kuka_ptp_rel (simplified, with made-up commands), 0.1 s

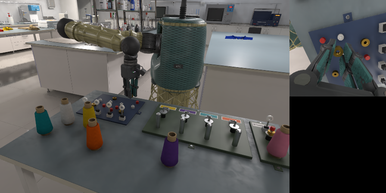R joints 114 62 71 130 100 85 18, 554 -242 82, -1 0 -100, 74 -67 0, 20. Torso joints 527. Camera 1363 -63 455, -90 -12 -43, -14 99 3

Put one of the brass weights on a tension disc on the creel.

PTP_REL {A1 0.05, A2 -2.84, A3 0.29, A4 -1.31, A5 0.59, A6 -0.57, A7 1.32}
GRIP(9.6)
